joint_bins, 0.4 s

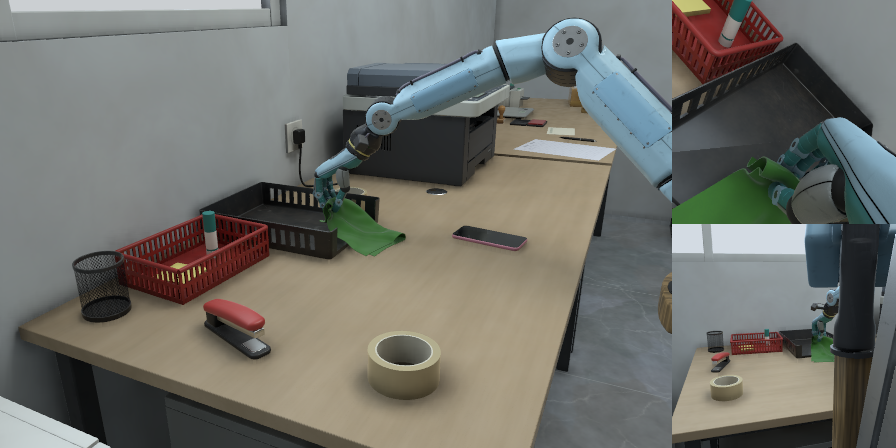R joints 31 45 41 81 -33 28 3, 1011 -92 68, 1 0 -100, 98 22 1, 0, tips 16 42 122, 21 57 125, 4 57 125, -12 53 122, -27 54 109. Torso joints 413. Camera 422 1000 483, 44 -83 -35, -89 -46 -2

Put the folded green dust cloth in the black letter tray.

128 128 128 128 127 127 127 0 128 128 128 128 128 128 128 128 128 128 128 128 128 128 128 128
